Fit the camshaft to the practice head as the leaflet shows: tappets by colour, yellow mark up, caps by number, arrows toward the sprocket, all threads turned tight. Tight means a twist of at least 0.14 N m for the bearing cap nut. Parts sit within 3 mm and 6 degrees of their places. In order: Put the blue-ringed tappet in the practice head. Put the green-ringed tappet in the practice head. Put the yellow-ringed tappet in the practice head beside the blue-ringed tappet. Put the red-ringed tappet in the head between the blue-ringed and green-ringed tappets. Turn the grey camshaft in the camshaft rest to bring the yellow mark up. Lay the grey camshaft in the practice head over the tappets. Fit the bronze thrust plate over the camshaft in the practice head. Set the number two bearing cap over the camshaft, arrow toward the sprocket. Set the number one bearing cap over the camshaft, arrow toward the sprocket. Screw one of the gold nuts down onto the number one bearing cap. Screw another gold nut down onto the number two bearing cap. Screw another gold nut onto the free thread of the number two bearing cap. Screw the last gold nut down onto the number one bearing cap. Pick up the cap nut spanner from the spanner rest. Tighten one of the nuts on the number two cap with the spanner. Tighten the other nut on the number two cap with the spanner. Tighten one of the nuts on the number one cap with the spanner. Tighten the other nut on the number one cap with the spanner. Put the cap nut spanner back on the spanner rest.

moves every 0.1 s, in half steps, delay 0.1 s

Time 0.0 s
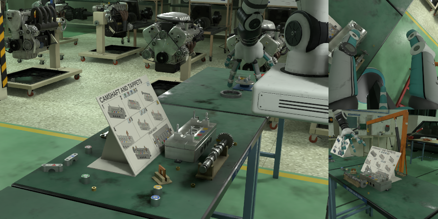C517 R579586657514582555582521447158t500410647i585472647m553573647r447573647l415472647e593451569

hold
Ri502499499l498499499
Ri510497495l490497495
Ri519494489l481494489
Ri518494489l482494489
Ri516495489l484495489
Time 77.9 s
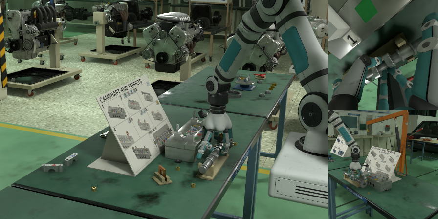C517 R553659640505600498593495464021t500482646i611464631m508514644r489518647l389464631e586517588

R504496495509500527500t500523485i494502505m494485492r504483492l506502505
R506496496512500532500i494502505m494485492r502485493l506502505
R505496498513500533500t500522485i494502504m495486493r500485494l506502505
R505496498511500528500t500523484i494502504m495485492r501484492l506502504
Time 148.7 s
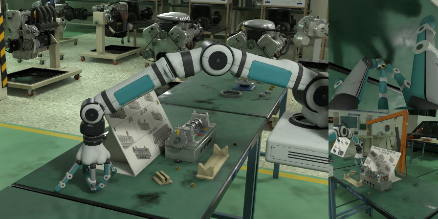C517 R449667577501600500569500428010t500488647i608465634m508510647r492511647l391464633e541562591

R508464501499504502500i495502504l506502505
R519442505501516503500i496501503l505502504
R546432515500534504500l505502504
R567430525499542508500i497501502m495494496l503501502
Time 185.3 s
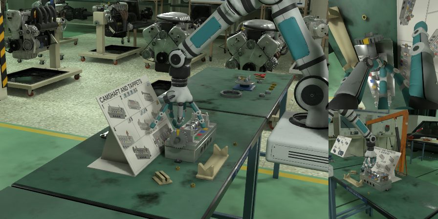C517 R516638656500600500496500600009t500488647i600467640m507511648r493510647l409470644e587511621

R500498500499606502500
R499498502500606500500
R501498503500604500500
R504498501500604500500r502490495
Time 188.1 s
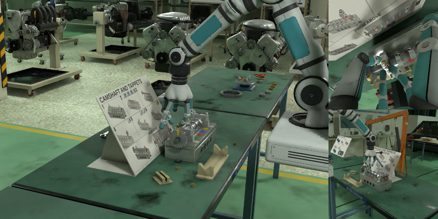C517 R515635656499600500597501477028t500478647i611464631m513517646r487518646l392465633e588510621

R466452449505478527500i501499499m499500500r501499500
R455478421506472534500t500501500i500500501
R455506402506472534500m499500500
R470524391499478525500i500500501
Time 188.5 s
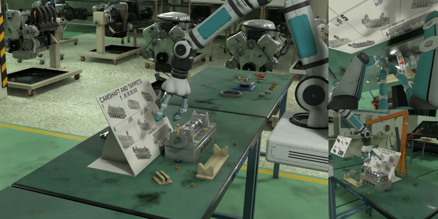C517 R507627643480598503598521493027t500479646i613463629m513517646r487517647l387463629e596506614

R491530388491488514500
R513536390482498497500
R531542392476504485500i501500499
R546546400472510472500
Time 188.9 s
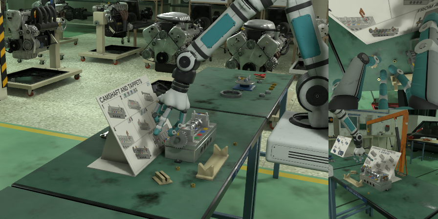C517 R506634619475597494597525498027t500479646i611464631m512517646r487517647l387463629e597505609

R554548407468514465500
R556556418471514464500
R550562433476512466500
R532562459483508477500
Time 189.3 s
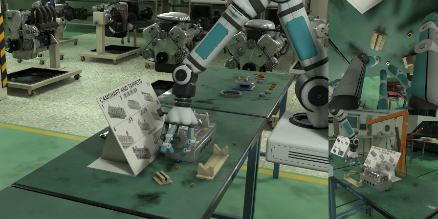C517 R517646600497597476599500486027t500479646i611464631m512517646r487517647l387463629e589508607

R517554483492504488500
R508530496497502497500
R504508501
hold
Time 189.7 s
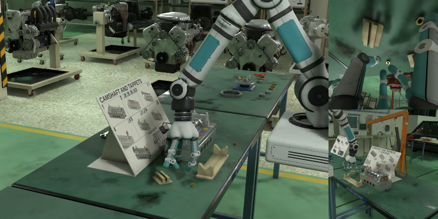C517 R520655595504596471598491484027t500479646i611464631m512517646r487517647l387463629e579513607

hold
R503510497
R503522493
R503524493
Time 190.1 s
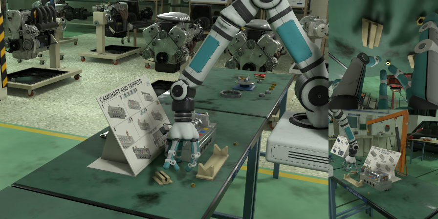C517 R520657595504596471598491483027t500479646i611464631m512517646r487517647l387463629e578514607

R504520495
R504514495
R503508497
hold
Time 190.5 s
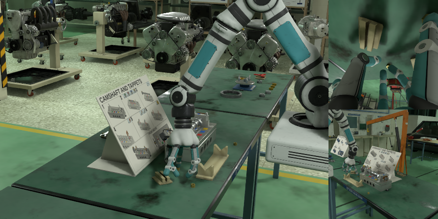C517 R520661594504596471598491483027t500479646i611464631m512517646r487517647l387463629e575516607

R503500499
R500500487
R498500478i502499498
R495500473i499500500
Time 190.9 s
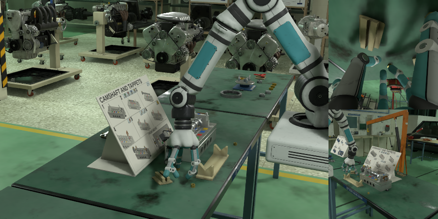C517 R520661592504596472598491483027t500479646i613464629m512517646r487517647l387463629e575516606

R497498473i499500500
R499498485i500500499
hold
R502498501i501500500
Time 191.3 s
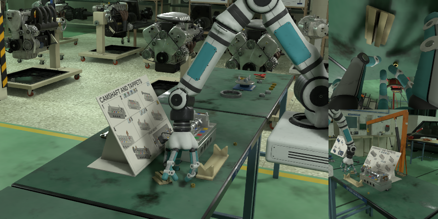C517 R519661587504596471598491483027t500479646i612464629m512517646r487517647l387463629e574516604

Ri499500501
R502494501i500500501
R501474503
R502452507503494503500
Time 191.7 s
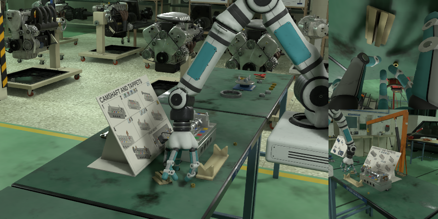C517 R519660587504596471598491483027t500479646i613463629m512517646r487517647l387463629e574516604

R501440522513476518500
R499442542523460530500
R498458570531452531500
R492476591536452524500
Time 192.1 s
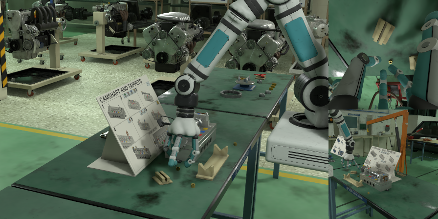C517 R519649594494598482600507504027t500479646i613463629m512517646r487517647l387463629e586510604

R486500601528460504500
R485520597521470484500
R491538565511482481500
R498544529507492488500
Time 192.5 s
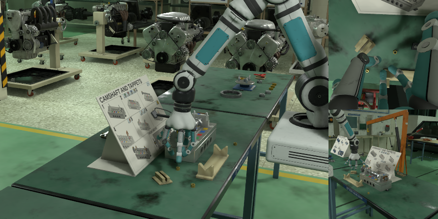C517 R516650614496600498595504532027t500479646i613463629m512517646r487517647l387463629e586510607

R503530510
hold
R504500501
hold
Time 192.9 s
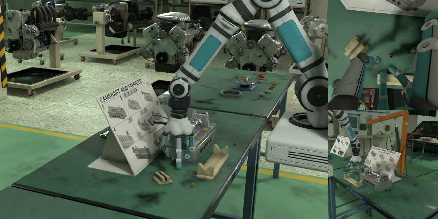C517 R516656616500600500594500534027t500479646i613463629m512517646r487517647l387463629e579513608

R503498497498502499500
R512490479491512497500
R524482453479524492500
R537476428471536487500
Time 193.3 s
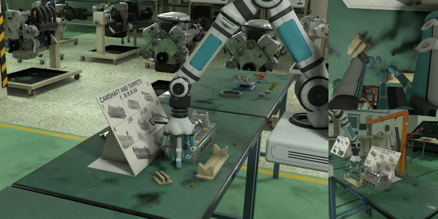C517 R517655613502600496596500528027t500479646i613463629m512517646r487517647l387463629e580513608

R543476418466542483500
R535500434471534485500
R523524462483522489500
R512524485491510495500
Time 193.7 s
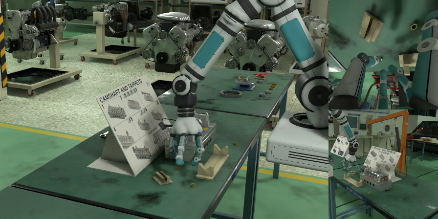C517 R525653598508596475600493504027t500479646i613463629m512517646r487517647l387463629e582512607

hold
hold
R503498499
R503500499
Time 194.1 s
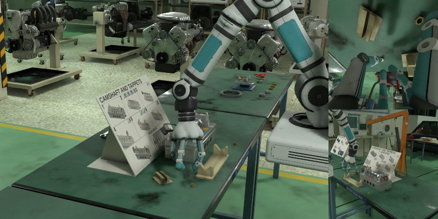C517 R525655597509596472600491501027t500479646i613463629m512517646r487517647l387463629e580513608

R503510497
R504520495
R505524493
R504520495
